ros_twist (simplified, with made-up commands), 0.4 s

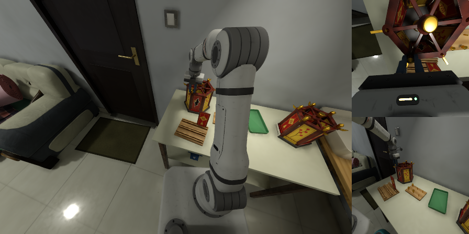R 619 76 205, 0 0 -100, -26 -96 0, 19. Base. Camera -1 154 706, 62 3 -79, 5 -100 0

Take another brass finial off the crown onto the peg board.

twist: {linear: {x: 0.000, y: -0.001, z: 0.017}, angular: {x: 0.00, y: 0.00, z: 0.00}}
gripper: {position: 0.000}
cmd_vel: {linear: {x: 0.000, y: 0.000}, angular: {z: 0.000}}
